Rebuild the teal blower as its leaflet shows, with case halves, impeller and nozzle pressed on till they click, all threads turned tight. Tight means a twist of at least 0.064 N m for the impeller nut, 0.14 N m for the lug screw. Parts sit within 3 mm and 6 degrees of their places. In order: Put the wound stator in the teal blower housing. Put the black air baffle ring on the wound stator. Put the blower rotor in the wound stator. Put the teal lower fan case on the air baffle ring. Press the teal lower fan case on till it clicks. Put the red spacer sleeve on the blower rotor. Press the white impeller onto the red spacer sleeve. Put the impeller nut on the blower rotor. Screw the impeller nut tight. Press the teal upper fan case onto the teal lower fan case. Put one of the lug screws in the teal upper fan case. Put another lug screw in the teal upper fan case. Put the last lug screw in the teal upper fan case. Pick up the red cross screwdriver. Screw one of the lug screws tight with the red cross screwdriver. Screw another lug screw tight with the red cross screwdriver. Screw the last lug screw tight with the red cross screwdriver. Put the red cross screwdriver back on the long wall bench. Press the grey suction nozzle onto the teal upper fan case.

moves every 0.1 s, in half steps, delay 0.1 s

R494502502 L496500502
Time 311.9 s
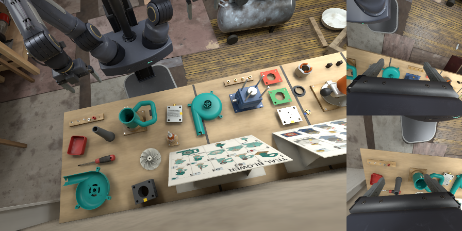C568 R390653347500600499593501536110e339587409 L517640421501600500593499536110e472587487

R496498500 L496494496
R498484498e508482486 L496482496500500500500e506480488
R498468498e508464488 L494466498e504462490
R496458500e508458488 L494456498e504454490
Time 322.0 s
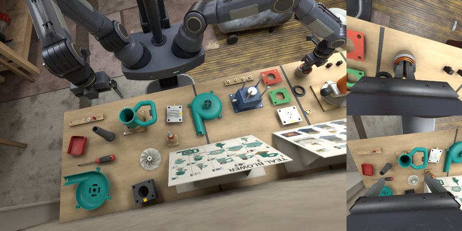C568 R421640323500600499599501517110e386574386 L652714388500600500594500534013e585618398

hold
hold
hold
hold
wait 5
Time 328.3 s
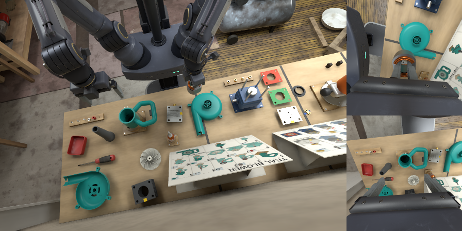C568 R421640323500600499599501517110e386574386 L502674350500600499530499405016e542577398

L406484446500528500500
L412486452500526500500
L424488458500522502500
L442490466500518502500
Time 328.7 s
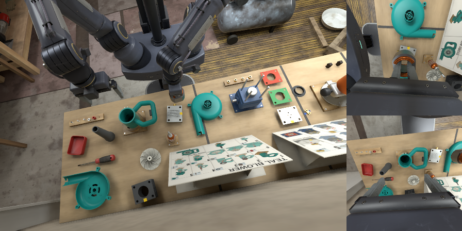C568 R421640323500600499599501517110e386574386 L483671340500600500511500401016e535581382

L458492474500514500500
L476496484
L488498492
hold
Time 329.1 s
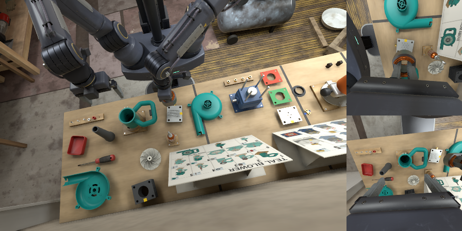C568 R421640323500600499599501517110e386574386 L476670336500600500502500400016e530584375

hold
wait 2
B500498500
B500496500
B500494500
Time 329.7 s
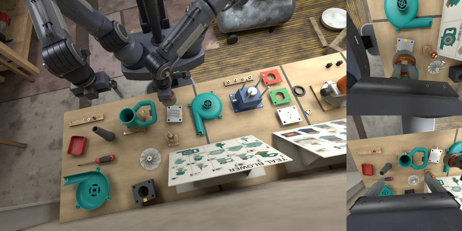C568 R421640323499600499599501517110e386574386 L475670336500600500503500400016e530584375

B500493500
B500492500
B500492500
B500492499
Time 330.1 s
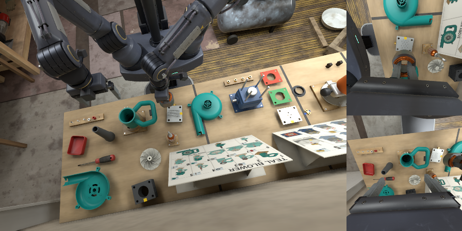C568 R418640322499600499598501517110e383574386 L472670335500600500503500400016e526584374

B500492499
B500492498
B500492499
B500492499
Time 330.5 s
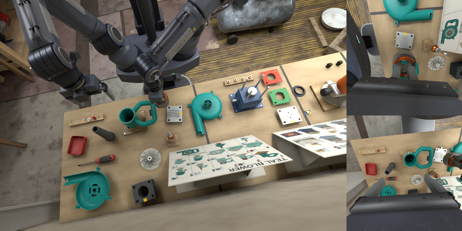C568 R413640321500600499599500517110e378573387 L467670334500600500503500400016e522583374

B500492499
B500492499
B500492500
B500493500
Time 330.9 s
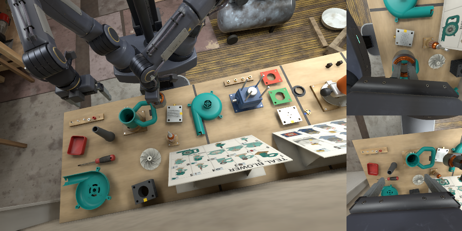C568 R410640321500600499599501517110e374573387 L464670334500600500503500400016e519583374

B500495500
B500496500
hold
hold
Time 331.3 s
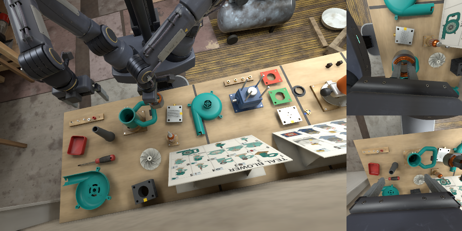C568 R407640321500600499599501517110e372573386 L462670333500600500503500400016e516583373

B500499500
B500497500
B500496500
B500495500
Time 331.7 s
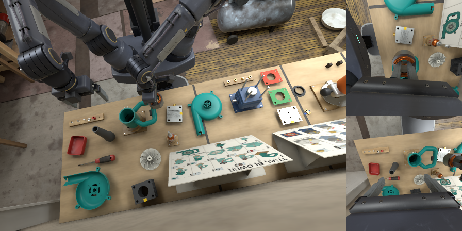C568 R407640321500600499599501517110e371573386 L461670333500600500503500400016e515583373

B500493500
B500492500
B500491500
B500491500
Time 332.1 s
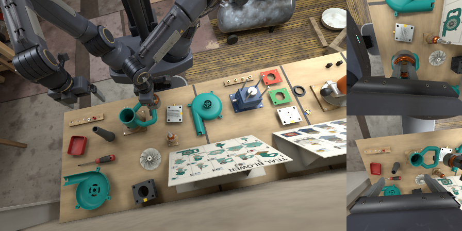C568 R404640320500600499599500517110e368573385 L458670332500600500503500400016e513583373

B500490500
B500490500
B500490500
B500490500
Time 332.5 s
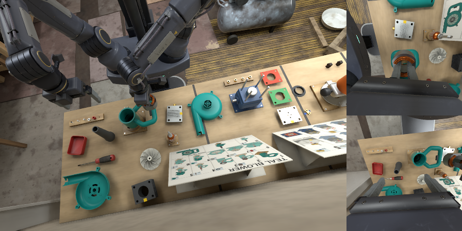C568 R399640319500600499599501517110e364573385 L454670332500600500503500400016e509583372

B500490500
B500491500
B501493500
B501494500
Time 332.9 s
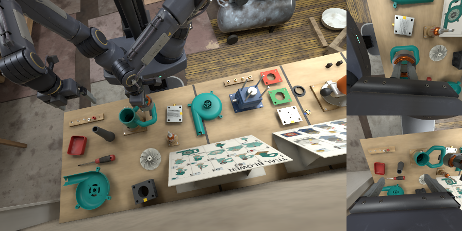C568 R395640319500600499599500517110e360573384 L449670331500600500503500400016e504583371

B500494499
B500496500
B500498500
hold
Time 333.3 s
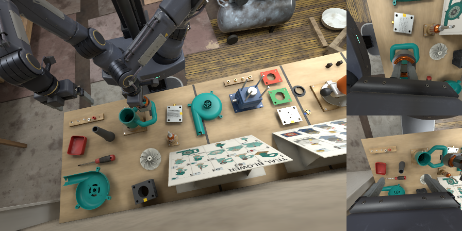C568 R393640318500600499599500517110e358573383 L447670331500600500503500400016e502583371

B500499499
B500497500
B500496500
B500495500
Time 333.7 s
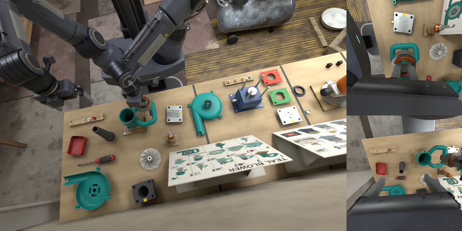C568 R393640318500600499599501517110e357573383 L447670330500600500502500400016e501583370

B500493500
B500492501
B500491500
B500490500
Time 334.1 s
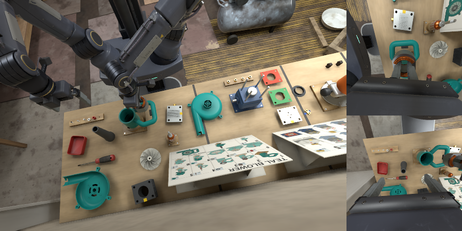C568 R390640317500600499599500517110e354573383 L444670330500600500503500400016e499583370

B500490500
B500490500
B500490500
B500490500
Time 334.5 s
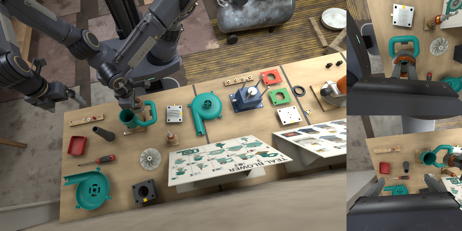C568 R385640317500600499599501517110e350573382 L439670329500600500502500400016e494583369

B500490500
B500491500
B500493500
B500494500
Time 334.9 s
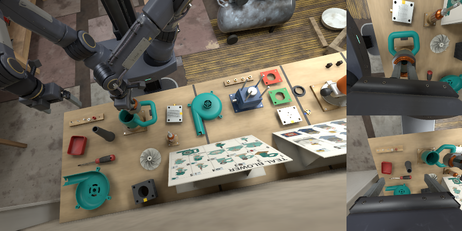C568 R381640316500600499599500517110e346573381 L435670328500600500502500400016e490583369

B500495500
B500497500
hold
B500499500
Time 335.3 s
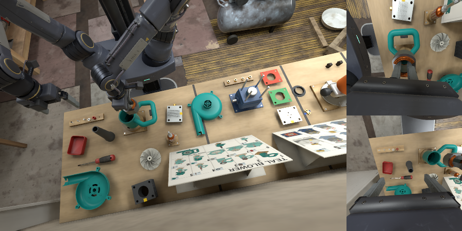C568 R379640316500600499599500517110e344573381 L434670328500600500502500400016e488583368

B500498500
B500496500
B500494500
B500493500
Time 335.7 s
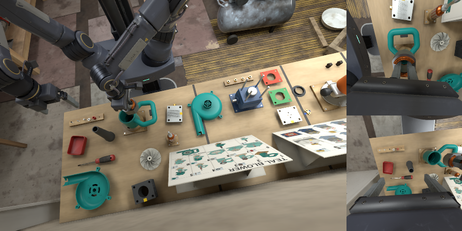C568 R378640315500600499599501517110e343573381 L433670328500600500502500400016e487583368

B500492500
B500491500
B500490500
B500490500
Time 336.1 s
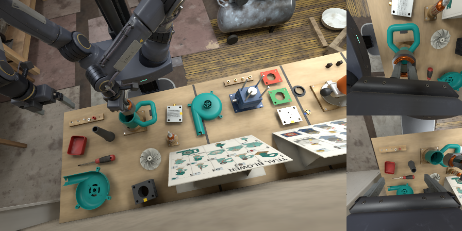C568 R375640315500600499599501517110e340573380 L429670327500600500502500400016e484583367

B500490500
B500491500
B500492500
B500493500
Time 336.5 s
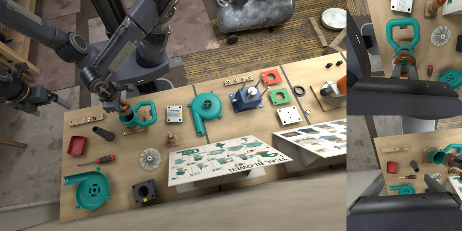C568 R371640314500600499599500517110e335573380 L425670326500600500502500400016e480583367

B500494500
B500496500
hold
hold
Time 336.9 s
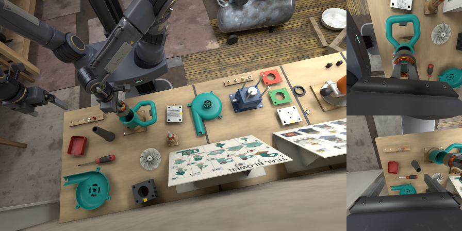C568 R368640314500600499599500517110e333573379 L422670326500600500503500400016e477583366

R498504498 L498504498
hold
hold
hold
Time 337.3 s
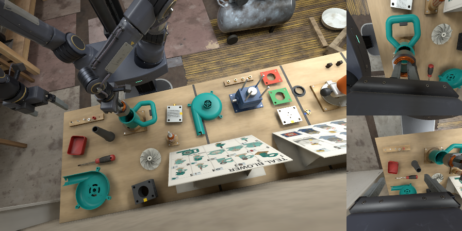C568 R368640314500600499599501517110e333573379 L423671326500600500502500400016e477583366

hold
L496514494
L492528494
L494532494
L496528496500500502500
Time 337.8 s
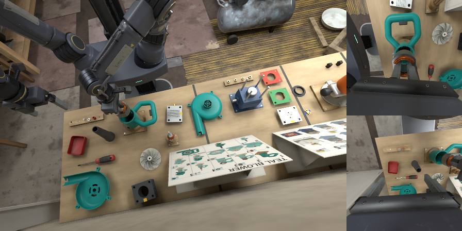C568 R368640314500600499599501517110e333573379 L422674326500600500503500400016e476584364

L498516498
hold
hold
hold
hold
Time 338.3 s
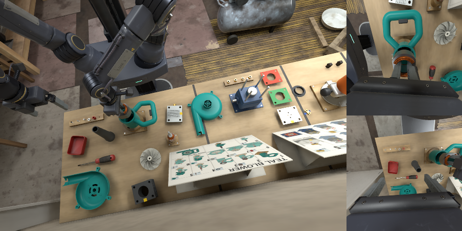C568 R368640314500600499599501517110e333573379 L422677326499600500503500400016e476585363

hold
L496514496
L496528494
L498530494
L498524496
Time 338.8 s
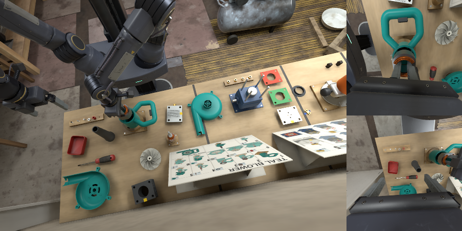C568 R368640314500600499599501517110e333573379 L422681326499600500502500400016e476586361

L498522498
L498524498
L498530496
L498538496
